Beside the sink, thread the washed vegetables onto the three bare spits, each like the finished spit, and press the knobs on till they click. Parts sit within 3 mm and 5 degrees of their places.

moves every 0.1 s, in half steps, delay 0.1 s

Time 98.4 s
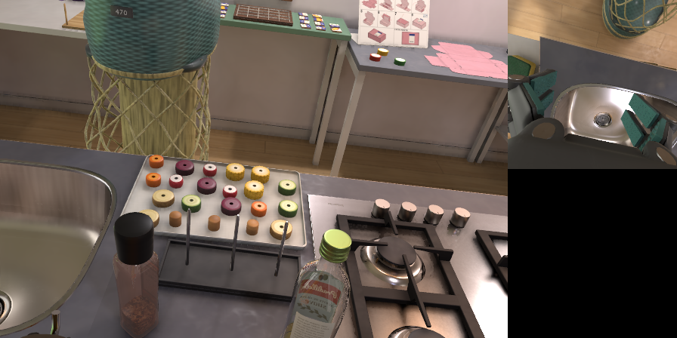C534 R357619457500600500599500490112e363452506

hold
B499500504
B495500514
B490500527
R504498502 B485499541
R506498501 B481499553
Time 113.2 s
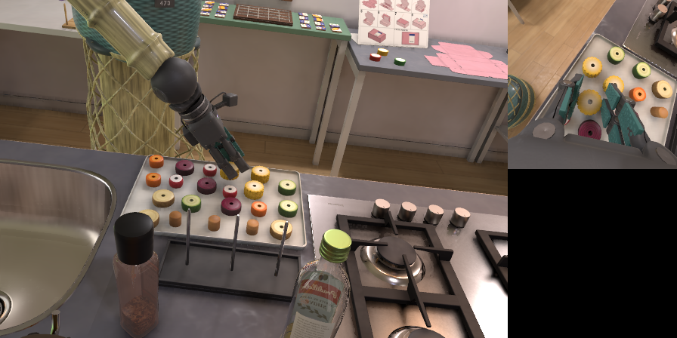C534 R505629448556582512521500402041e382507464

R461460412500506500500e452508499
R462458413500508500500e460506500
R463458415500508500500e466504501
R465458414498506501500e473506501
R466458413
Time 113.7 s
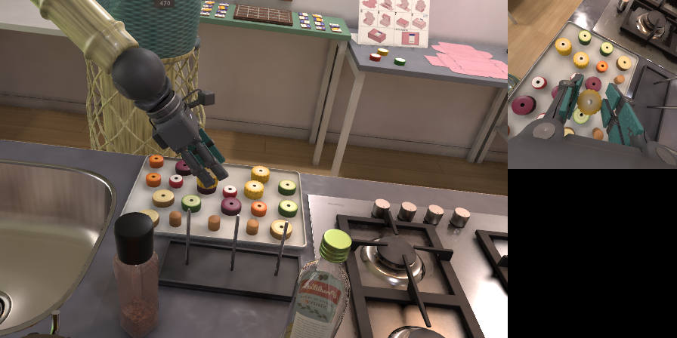C534 R495619426557582510517501401041e369509464

R471460412500502500500
R472460411
R474462412
R477464420e504518492
R483468430e507518492
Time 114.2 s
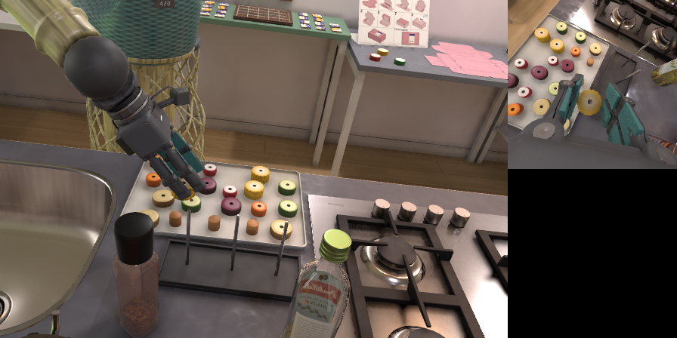C534 R486606399557582509514501401041e366513463

R485476444e511514494
R490482457e510510497
R494486472e508506497
R497490482e504502499
R500496493e502504499
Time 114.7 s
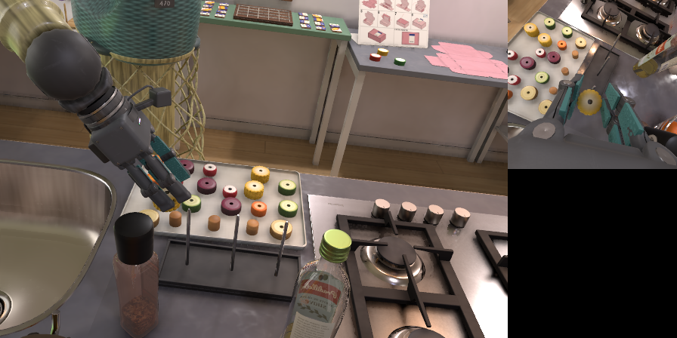C534 R482600385557582509514501401041e368517461

R502498499
hold
hold
hold
hold
hold
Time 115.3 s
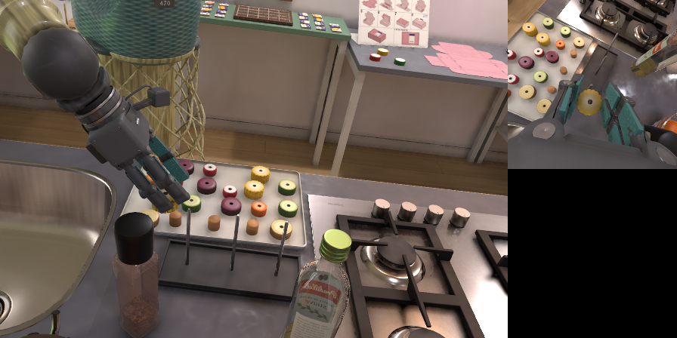C534 R482599384557582509514500401041e368517461

hold
R501498504
hold
R501498502
hold
R511500502
R531500504
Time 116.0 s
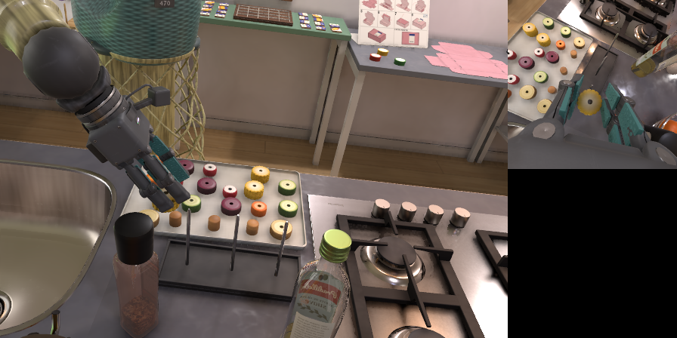C534 R482599384557582509514500401041e368517461

R542500506
R540502507
R528504504
R514506502
R503512500
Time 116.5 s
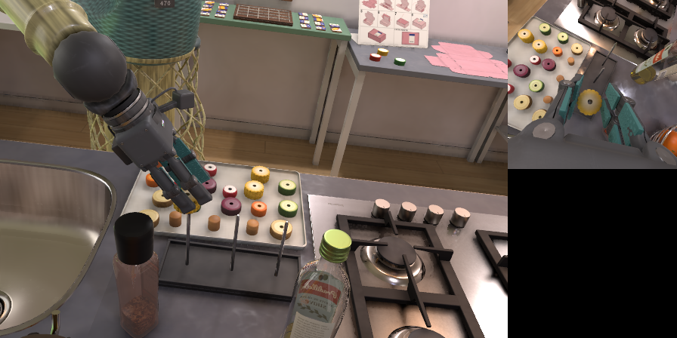C534 R490600385557582509514501401041e376517460

R501516502
R501526502
R501540502
R500566503e504536489
R498590501e505552486
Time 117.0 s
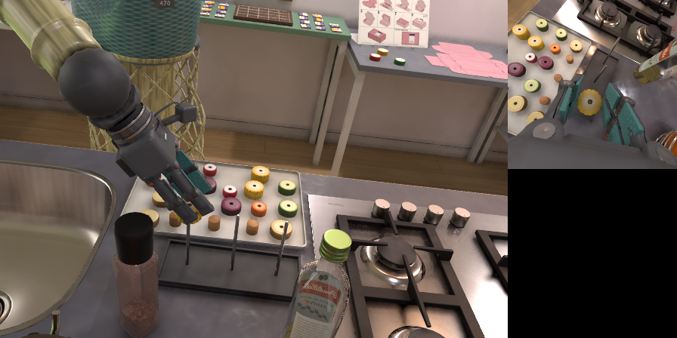C534 R491607385557582509514501401041e377520459

R498596501e506554488
R501582502e506548491
R501560502e507538492
R500542503e505524496
R500526503e503514498
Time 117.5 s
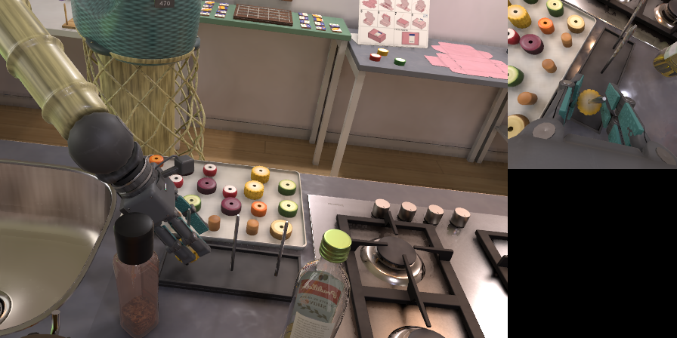C534 R491629385557582509514501401041e379534456

R500516500498500501500e502510499
R500508500498500501511
hold
hold
R501500502
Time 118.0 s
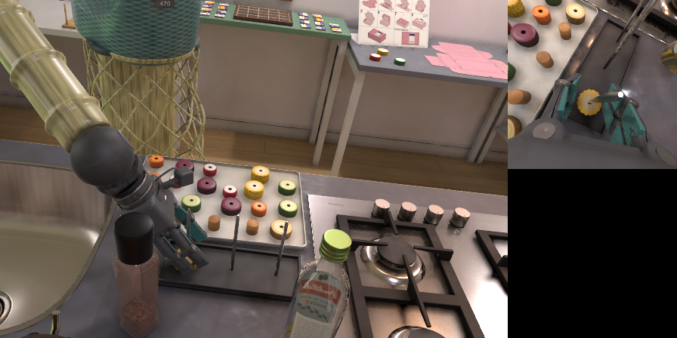C534 R491634385557582508514500401049e379536456

R501500502
hold
hold
R501482502
R501460502
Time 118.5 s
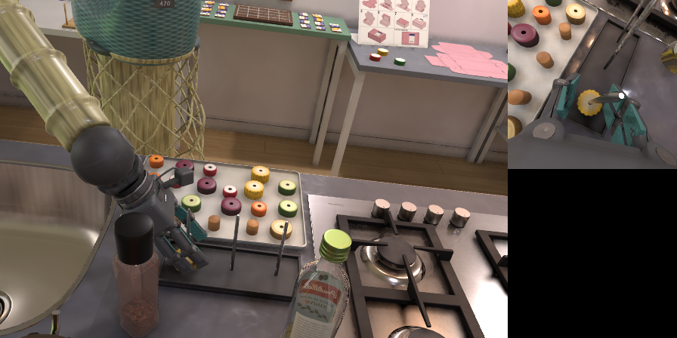C534 R491633385557582508514500401053e379536456

R506428505500498500500
R511408512
R525400523500496500500e498440514
R541408537500494500500e504450512
R555436553500494500500
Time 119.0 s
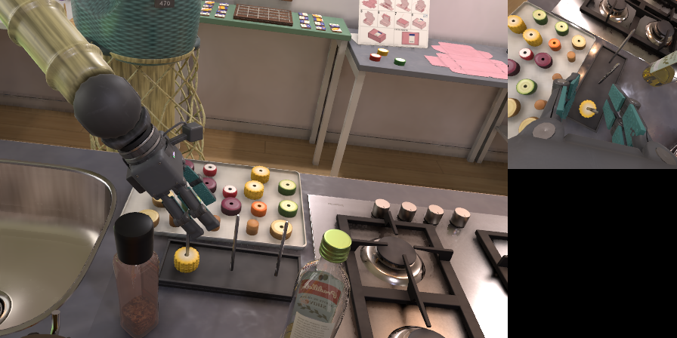C534 R495612389557582509516500401053e378524459

R566468571500494500500
R566498583500494500500
R559518591e523480508
R546534593500496500500e515490504
R536542593502494499500
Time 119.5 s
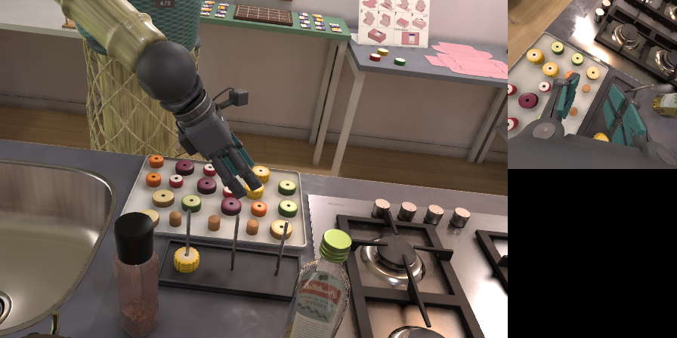C534 R511609410556582511521500402053e384514462

R532544596
R531542597
R528540589
R521540577
R512544556e521504502
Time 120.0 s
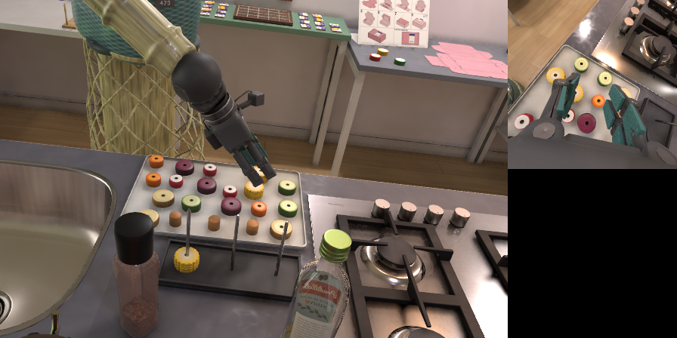C534 R519621435556582513523500403053e390510463

R508542534e515516496
R505534516e511518494
R502520506e506512495
R500508503e503506498
Re500502500
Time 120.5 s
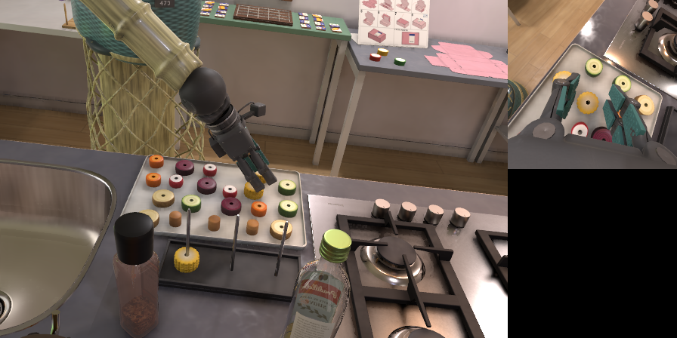C534 R520630442556582513523500403053e395513463

R500500500
hold
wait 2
R500506500
R500514500
R500520500
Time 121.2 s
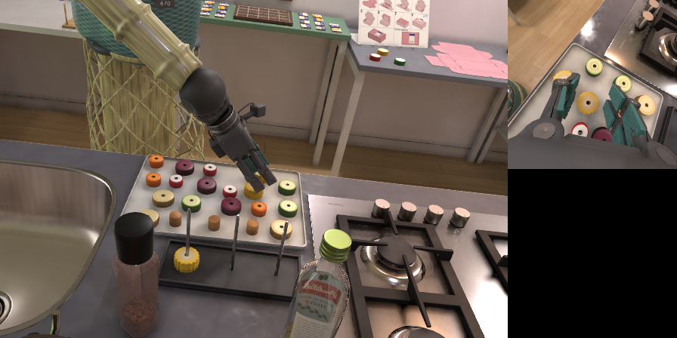C534 R520630442556582513523500403053e395513462

R500522500
R500516500
R500510500
hold
hold
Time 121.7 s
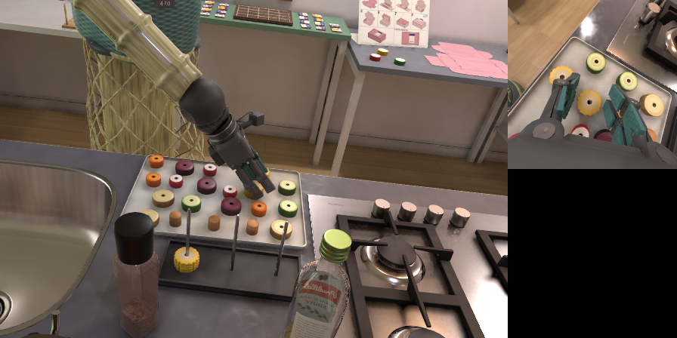C534 R520635441556582513523500403053e396516462

R501500502498500501488
hold
R501500502500500500500
hold
hold
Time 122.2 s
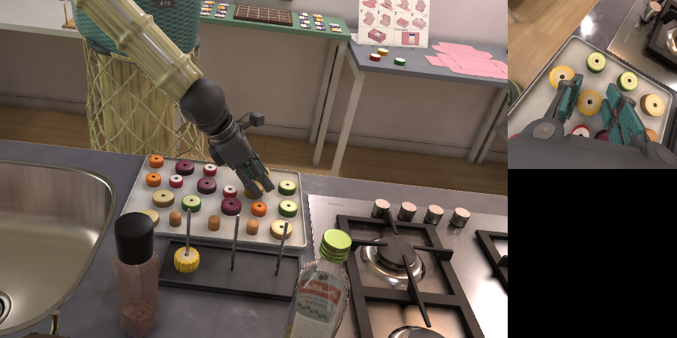C534 R521635442556582513523500403042e396516462

hold
hold
R497486492
R493472480500502500500e483492500
R486464465500512500500
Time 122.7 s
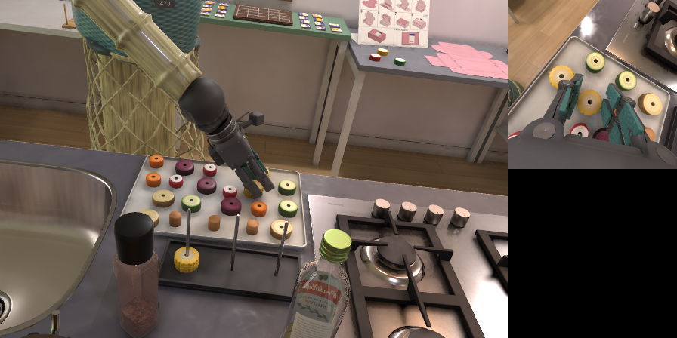C534 R520633440556582513523500403042e396516462

R481462452500522500500
R481460442500530500500
R481460434500536500500
R482464433498538501500
R485466434498538501500
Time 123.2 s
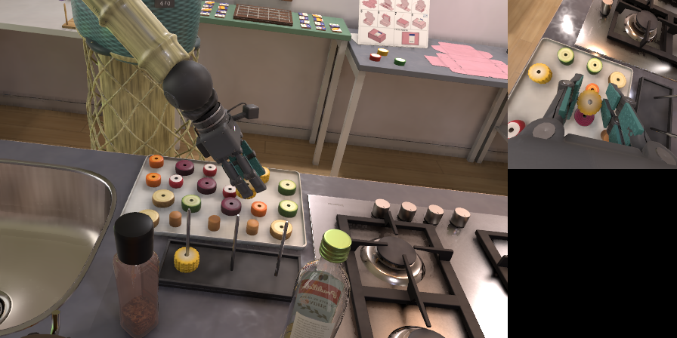C534 R515623425557582499497501400042e393506465

R489466436500538500500
R490466437500538500500
R488466441498538501500
R487462442498540501500
R483458445498540501500
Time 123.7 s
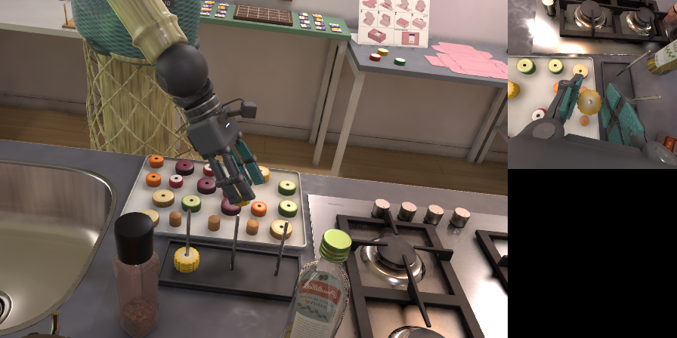C534 R511614408553582479462501408042e403493473

R481456444498538501500e573448553
R481456444498536501500e577454555
R481458449498532501500e574464552
R483464460500526503500e564476545
R487470470500520503500e553482537
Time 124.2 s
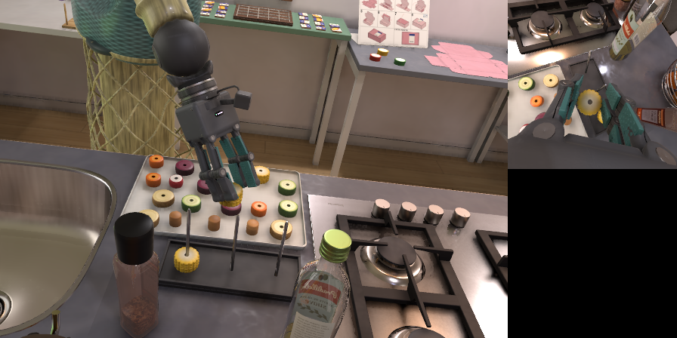C534 R506603393544582462434501425042e420481485

R490480480498514501500e541490527
R495488486498510501500e526494518
Re514498509
hold
hold
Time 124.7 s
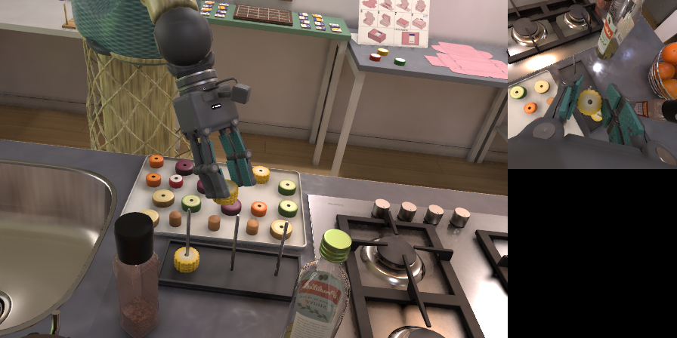C534 R504599389539582458427500432042e428478491

hold
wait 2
R513500488
R526500475
R529506473
R524510479
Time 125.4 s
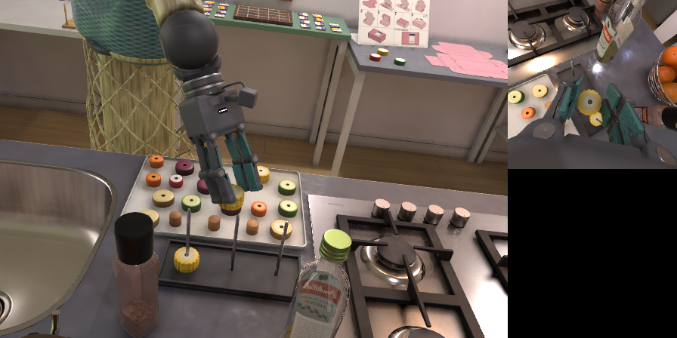C534 R507599385539582458427500432042e431481491

R513510488
R506510495
R502514499
R500520500
R500536500
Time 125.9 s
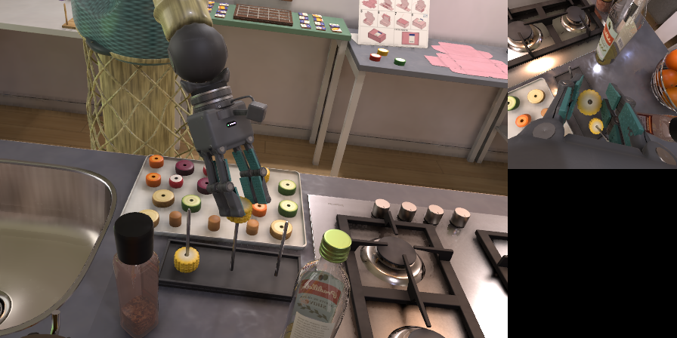C534 R510602383539582458427500432042e434486489

R500552500
R501578502
R501594502
R500592503
R498572501
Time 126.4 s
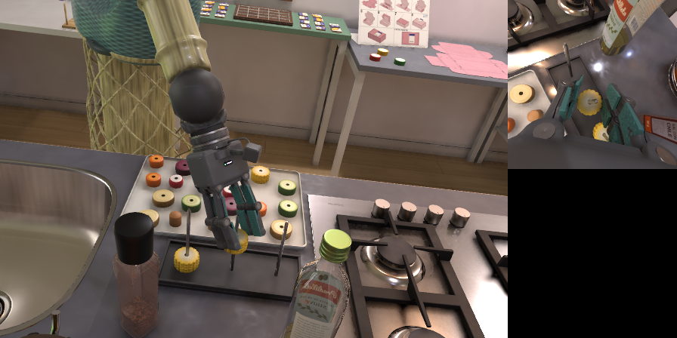C534 R510622383539582458427500432042e436496483

R498550501
R500534503
R501520502
R500514500500500500510
hold
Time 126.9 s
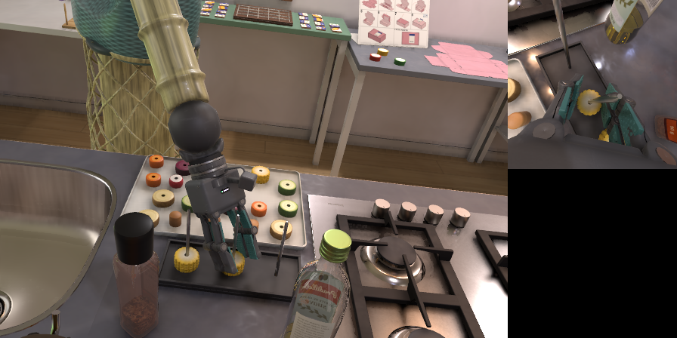C534 R510633383539582458427500432042e437505479

hold
hold
hold
hold
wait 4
R492490513
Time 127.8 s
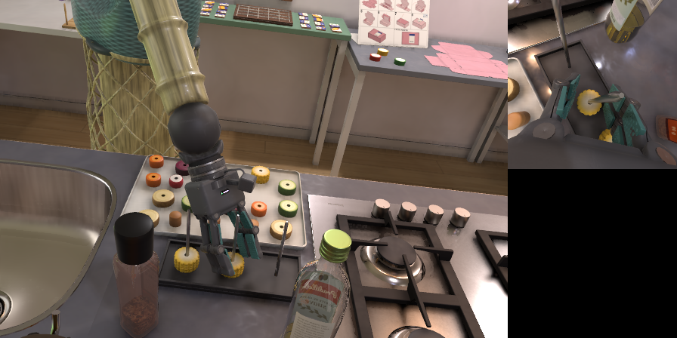C534 R510634383539582458427500432052e437506478

R486482531
R476476561500496500500
R469476589500490500500
R472480602502488499500
R485486606502486499500
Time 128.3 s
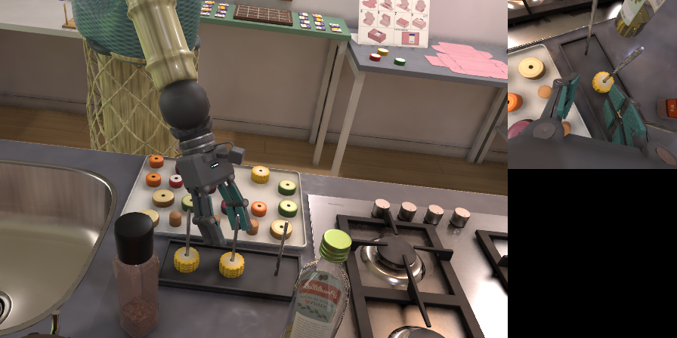C534 R504629398541582459430500429052e430495481

R511490607500486500500
R534494605501486502500
R554494602501488502500
R561494597503490500500
R556490598e551474547
